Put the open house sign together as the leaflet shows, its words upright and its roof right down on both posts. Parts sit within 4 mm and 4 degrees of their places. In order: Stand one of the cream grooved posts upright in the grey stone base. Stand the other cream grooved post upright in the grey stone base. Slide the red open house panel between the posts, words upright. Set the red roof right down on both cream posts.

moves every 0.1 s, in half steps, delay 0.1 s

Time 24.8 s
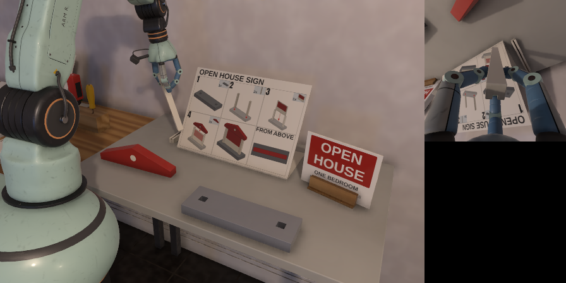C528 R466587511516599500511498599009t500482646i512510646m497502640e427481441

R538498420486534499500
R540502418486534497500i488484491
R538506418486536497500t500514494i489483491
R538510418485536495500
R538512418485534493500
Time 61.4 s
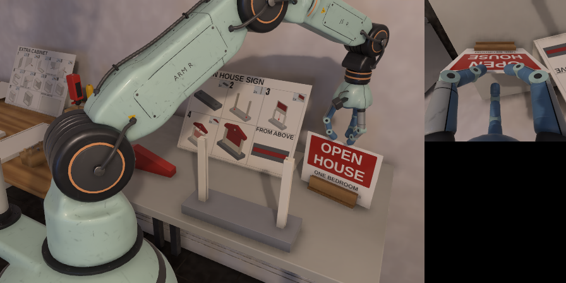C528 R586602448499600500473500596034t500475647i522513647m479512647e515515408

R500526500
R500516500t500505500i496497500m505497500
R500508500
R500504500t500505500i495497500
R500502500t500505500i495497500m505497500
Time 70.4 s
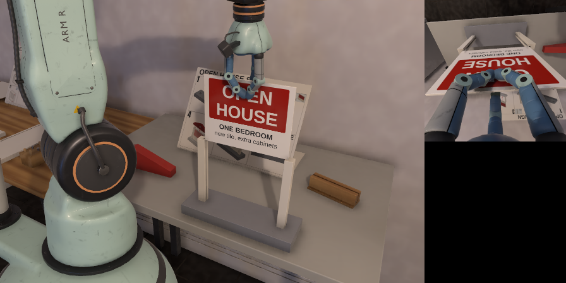C528 R517561420505600507454496589000t500493646i506501645m491505647e446472369

R500512500
hold
hold
hold
R500508500
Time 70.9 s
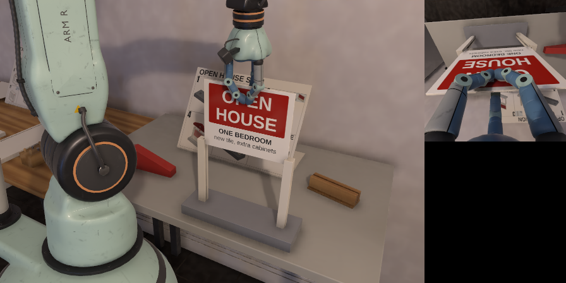C528 R517563420505600507454496589000t500493646i506501645m491505647e447472369

R500518500
R500534500
R500546500
R500558500
R500568500
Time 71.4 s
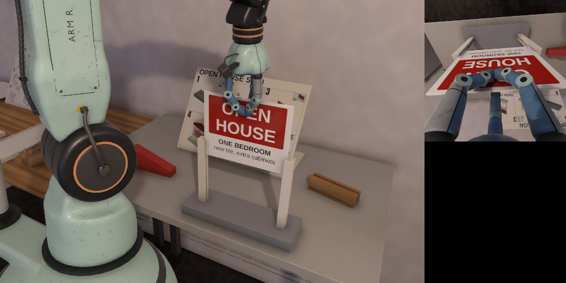C528 R517573420504600506454496589000t500493646i506501645m491506647e450472372

R500572500
R500570500
R500570500
R500568500
R500562500500502500500
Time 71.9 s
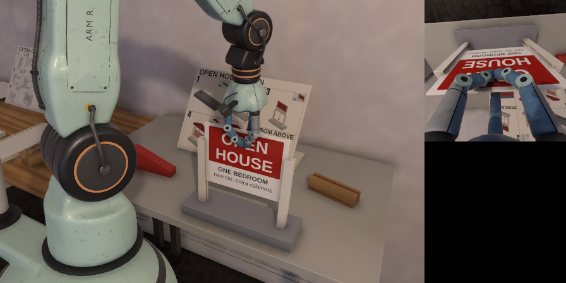C528 R517593421504600506454496589000t500493646i506501645m491506647e460474379

R500556500
R500546500
R498534500
R498522498
R500512500
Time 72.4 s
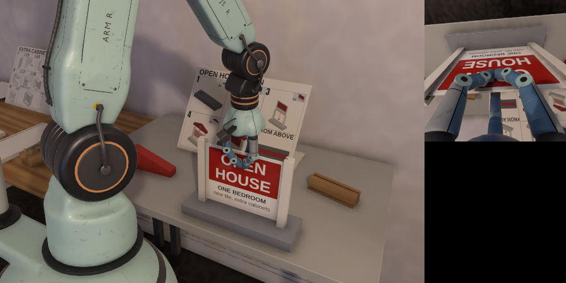C528 R517604421504600506455496589000t500493646i506501645m491506647e467476385

R502508500
R500506500
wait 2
R500502500t500511494i486494491m517490490
Rt500504498i495498497m506496497
R500502500t500499500i501500500m499500500
Rt500497500i503501500m497501500
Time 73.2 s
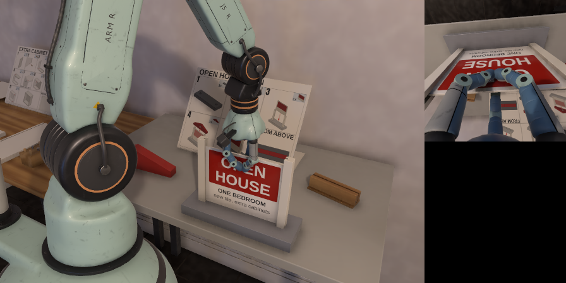C528 R517605421504600506455496589002t500492646i507502646m490506647e468476386

Rt500495500i504502500m496502500
Rt500494500i506505500m495502499
Ri505505501
R500498500t500491500i508507501m494503499
R500492500t500490500i509507501m492504500
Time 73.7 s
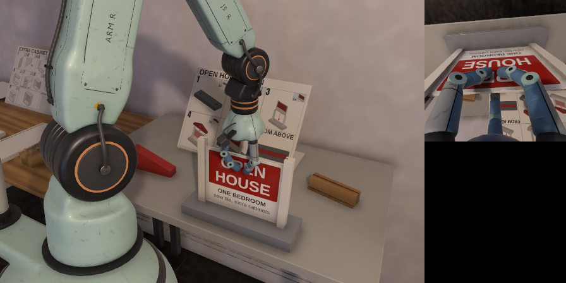C528 R517606421504600506455496589017t500484646i514507646m485509646e468476386

R500480500i508505500
R498464500
R494448505t500492500i508505500m493504500
R485434512500498500500t500482500i516509500m485509500
R472428523
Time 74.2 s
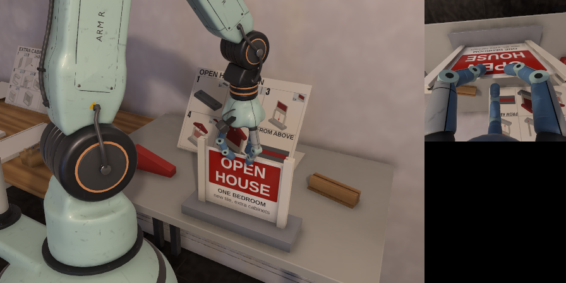C528 R515594422505600507454496589045t500469646i526515647m474515647e460474380

R456432539498498502500t500489500
R439444552498496502500
R424464564498496502500
R415484571498496502500
R411502573498496502500
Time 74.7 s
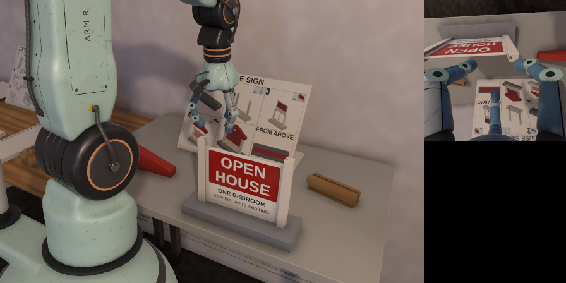C528 R498581437504600505452498588068t500458646i536521646m464521647e453472374

R409516575498496502500
R411526573498496504500
R409534575
R413540573500496504500
R413544573500496504500
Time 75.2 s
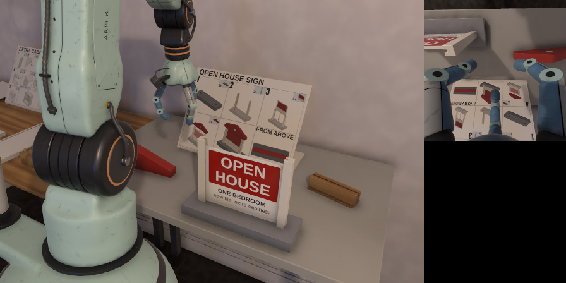C528 R474588457503600503449499586068t500458646i536521646m464521647e457475386

R414548569498496502500
R414552569498496502500
R416558569
R418562567500496504500
R422564564500496504500
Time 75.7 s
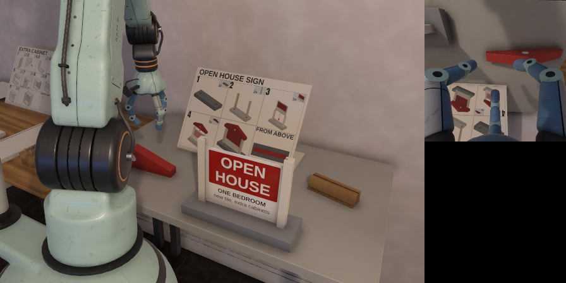C528 R452602476502600501446500584068t500458646i536521646m464521647e453483409

R426566562500496502500
R437564553500496502500
R450556541
R467540527
R481524514500500502500
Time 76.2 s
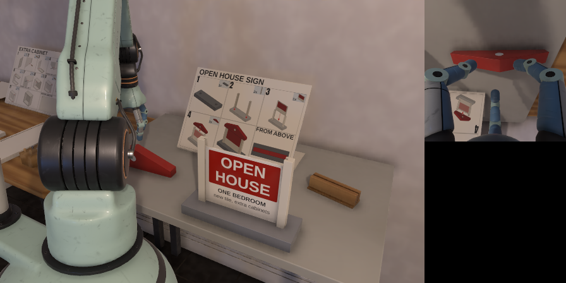C528 R436616489501600500444500583068t500458646i536521646m464521647e447495426

R492512505
hold
hold
R500508500500498500500
R500518498
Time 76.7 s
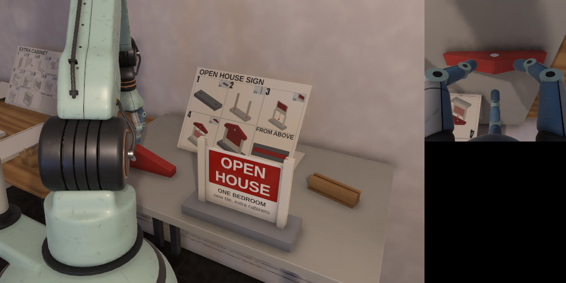C528 R435619489500600500444500583068t500458646i536521646m464521647e446496428

R502534496
R502544496
R502550496500498500500
R500546498
R500534500
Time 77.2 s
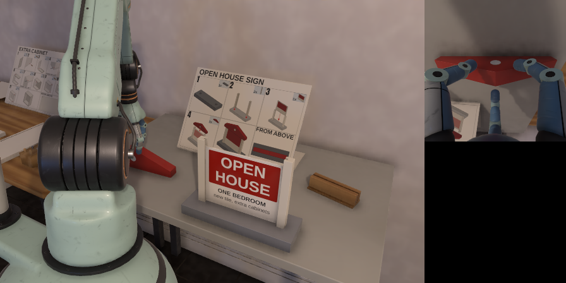C528 R436630489500600500443500582068t500458646i536521646m464521647e446502433

R500520500t500505500i496498500m505498500
R500510500
Ri496498500m504497500
R500502500t500505500i496498500m504497500
Rt500505500i496498500m504497500
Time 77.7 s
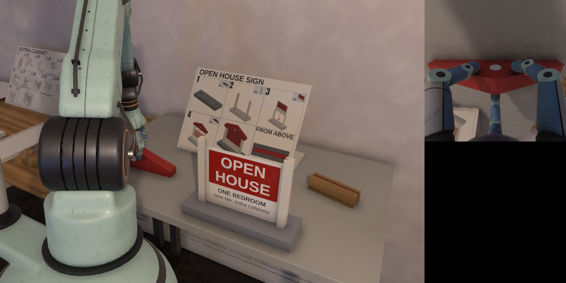C528 R436633489500600500443500582058t500463646i532519646m468518647e445503435

R500502500i496498500m505497500
R500502500t500505500i496498500m505498500
R500504500t500505500i496498500m501500500
Ri496498500m499501500
R500502500t500499500i496498500
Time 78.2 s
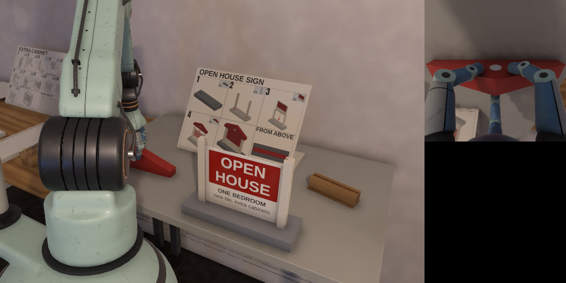C528 R436634489500600500443500582047t500470647i527516646m471517647e445504435

R500502500i496498500
R500504500i496498500
Ri496498500
R500502500i495498500
R500502500i495498500
R500504500t500503499i496498498m505497498
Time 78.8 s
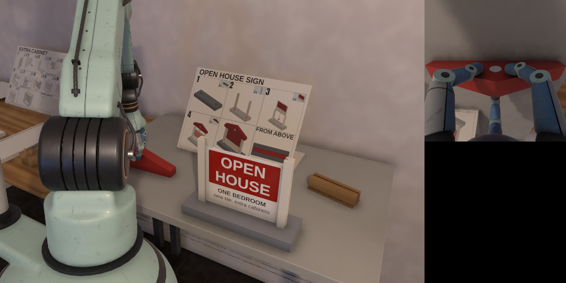C528 R436634489500600500443500582046t500468647i523513647m470517647e445504435

Rt500507498i493496496m509494497
R500502500t500510497i489494494m514492495
R500502500m513493496
R500504500
Ri492499497
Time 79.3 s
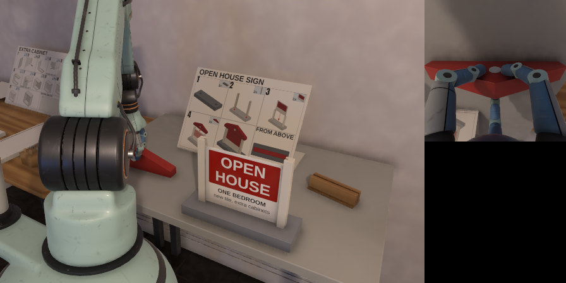C528 R436635489500600500443500582036t500474645i519507644m472516646e445504436

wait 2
R502496500
R508486499
R524472496
R541460492t500503499
R561454486500502500500
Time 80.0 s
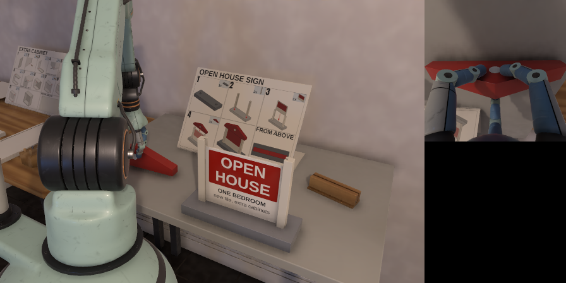C528 R439631488500600500443500582036t500475645i518506644m472517646e448501432

R572452481500502500500
R576452478m512492496
R576452474500502500500
R574450472
R571448471i493501498
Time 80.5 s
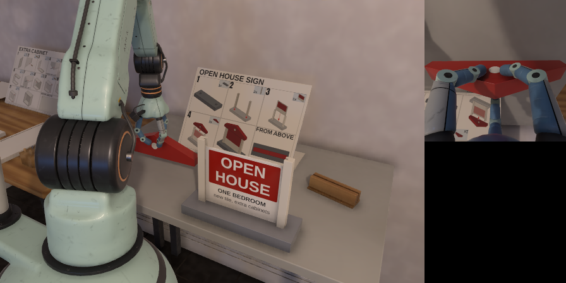C528 R459618482500600501444499583036t500475645i518506644m471516646e458491421

R567450469m513493496
R563452468500502498500
R557454468
R553456469
R553456469
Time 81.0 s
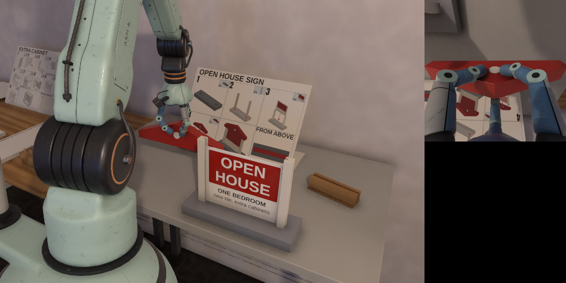C528 R476605473500600501445499584036t500475645i518506644m472516646e462484408

R553456467
R551458465i492501498
R549458465498502498500
R549458463
R548456459500502500500
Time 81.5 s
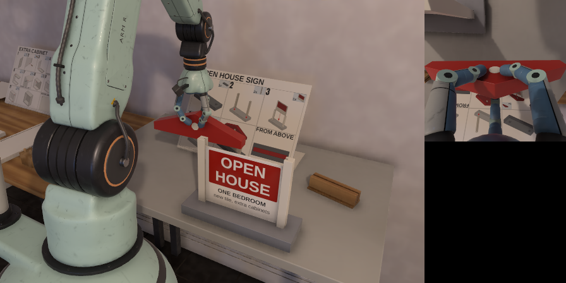C528 R490593463501600500446500584036t500475645i518506644m472516647e464479397

R546458457
R546460455
R546462453
R543464451500502498500
R541468448
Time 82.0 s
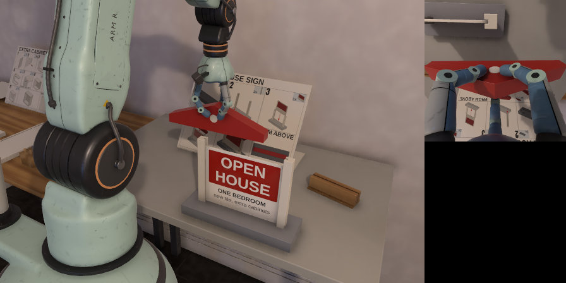C528 R503583451500600501447499584036t500475645i518506644m472516647e462475386

R537472444
R532478442
R530484439
R528488439498502498500m513493495
R522492441
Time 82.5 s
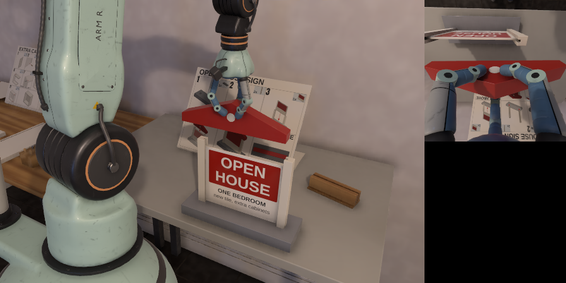C528 R512577434501600501447500585036t500475645i518506644m472516647e458473378

R517496446
R511498453500502500500
R508502463
R505506471
R502506480
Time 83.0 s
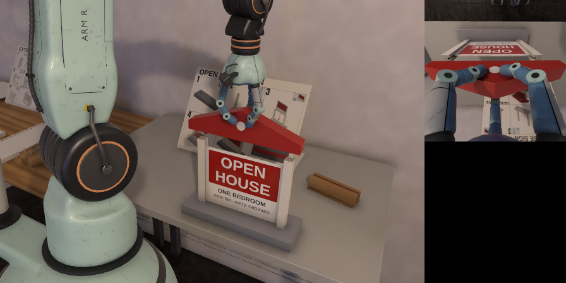C528 R515577422501600501448500586036t500475645i518506644m472516646e454473375

R499504488
R499502494
R500500498
hold
Ri492502497
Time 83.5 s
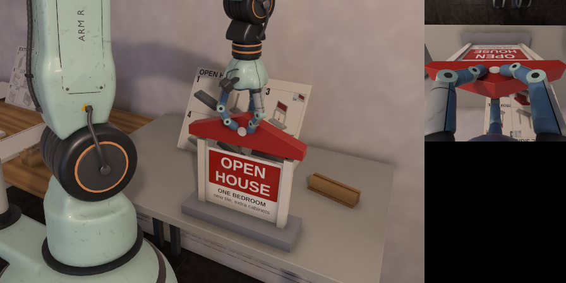C528 R515578419501600500448500586036t500475645i518506644m472516646e454473374

hold
hold
R500500500
R500506500
R500510500
R500510498
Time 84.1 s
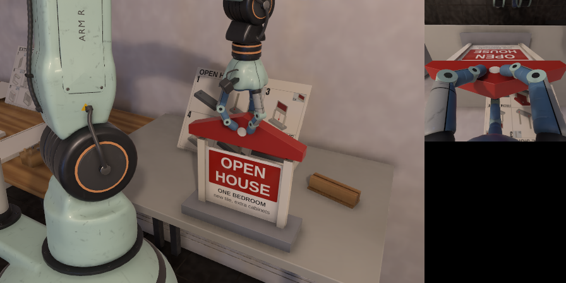C528 R515579419501600500448500586036t500475645i518507644m472516646e454473375

R500508498
R500508500
R500510500i492502498
R500510500
R500510500
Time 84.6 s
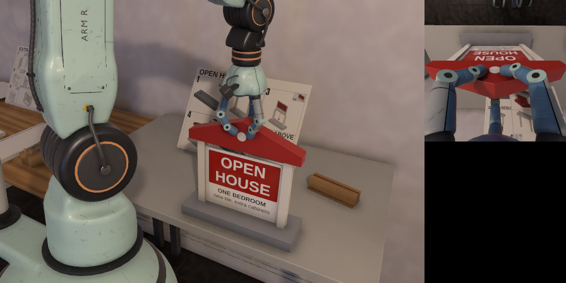C528 R515582419501600500448500586036t500475645i518507644m472516646e455473376

R500510500
R500510500
R500508500
R500508500
R500510500
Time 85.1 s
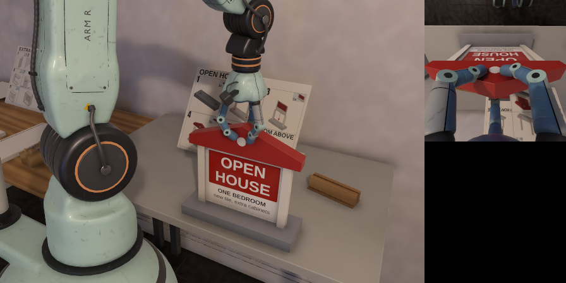C528 R516585419501600500448500586036t500475645i518507644m472516646e457473377

R500508500
R500498500
hold
hold
hold
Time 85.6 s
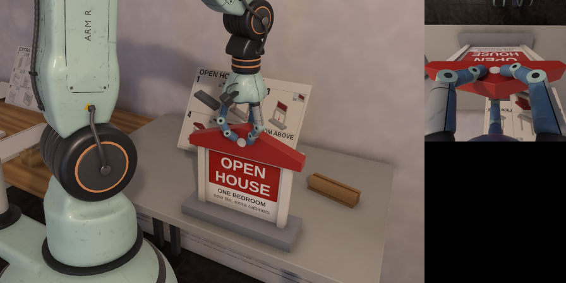C528 R516585419501600501448500586035t500475645i518507644m472517646e457473377

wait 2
Rt500501500i495501499m508496498
R498500500t500501500i499500500m501499500
Rt500498500i501501500m499501500
Ri502501500m499501500
hold
Rt500499500
R500498500t500490501i512509501m492504500
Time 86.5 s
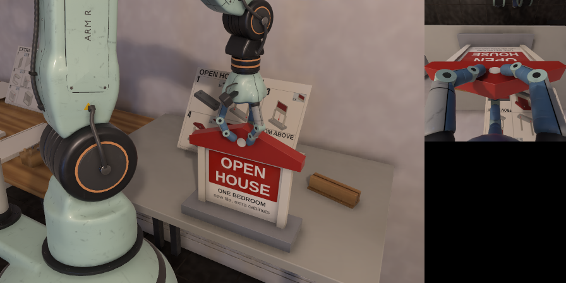C528 R515585419501600501448500586040t500473645i520507644m469518646e457473377

R500490500t500477501i523516502m479512499
R500476500t500476502i524517502m481511500
R500460500t500483501i517512501m490506500
R500446500t500492500i509507500m499501500
R500434500m502499500
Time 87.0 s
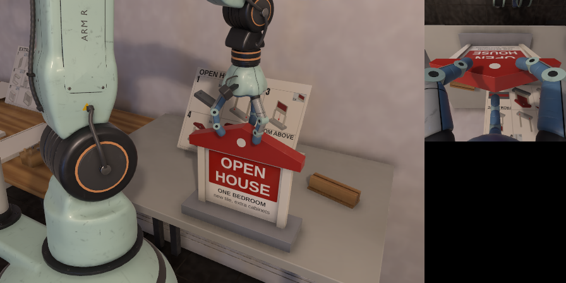C528 R515578419501600501448500586089t500448647i544524647m452528647e453472374

R502428500
R500434500
R500448500
R500466500
R500482500
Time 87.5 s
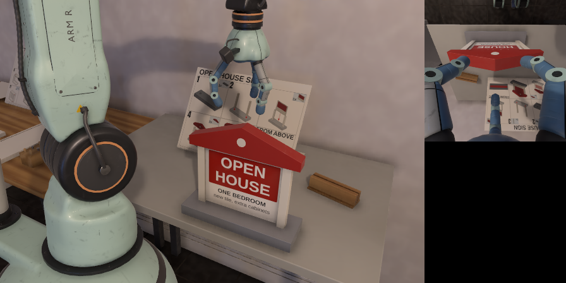C528 R515562419502600501449500586092t500446646i546527646m453527647e448472370

R500492502
hold
R500500500
hold
hold
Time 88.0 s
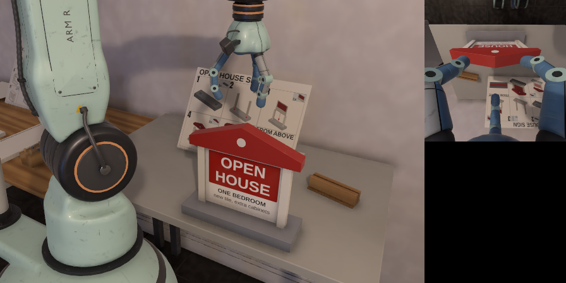C528 R515560419501600500449500586092t500446646i546527646m453527647e448472370

hold
hold
hold
hold
hold
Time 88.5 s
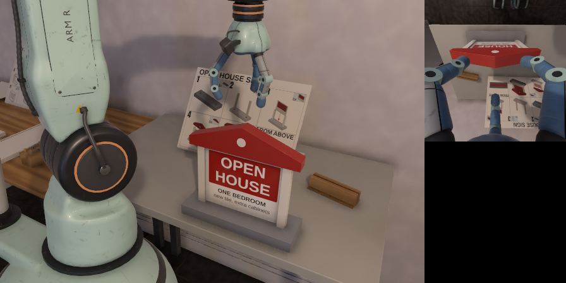C528 R515560419501600500449500586092t500446646i546527646m453527647e448472370

done
